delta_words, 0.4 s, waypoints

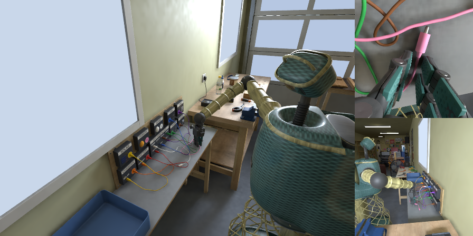R 143 923 1264, -2 100 4, 85 0 52, 18. Base. Camera 942, -1 48 88, 100 2 0

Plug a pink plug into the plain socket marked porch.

R up 1 close 18 B500500500
